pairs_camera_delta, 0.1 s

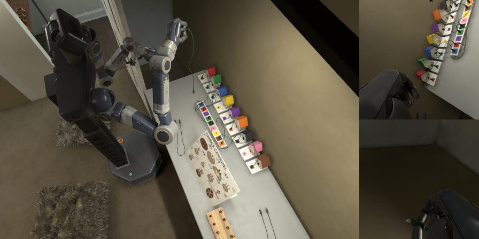R 28 -402 1001, 71 -38 59, -28 -92 -26, 1, tips 19 34 106, 19 56 108, 6 45 62, -10 43 56, -22 42 51. L -174 -396 1543, 8 11 99, -99 -12 9, 11, tips 17 -28 106, 18 -65 108, 6 -43 75, -10 -40 66, -22 -39 60. Base. Camera 1607, -3 -45 -89

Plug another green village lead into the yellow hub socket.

R: position x=+0 y=+0 z=+0 grip=-1 thumb thumb_x=+0 thumb_y=+5 thumb_z=-2 index index_x=+1 index_y=-4 index_z=-2 middle middle_x=+0 middle_y=+0 middle_z=+0 ring ring_x=+0 ring_y=+0 ring_z=+0 little little_x=+0 little_y=-1 little_z=+1 | L: position x=+0 y=+0 z=+0 grip=+1 thumb thumb_x=+0 thumb_y=+0 thumb_z=+0 index index_x=+0 index_y=+0 index_z=+0 middle middle_x=+0 middle_y=+0 middle_z=+0 ring ring_x=+0 ring_y=+0 ring_z=-1 little little_x=+0 little_y=+0 little_z=+0 | base forward=+0 left=+0 turn_left=+0.0
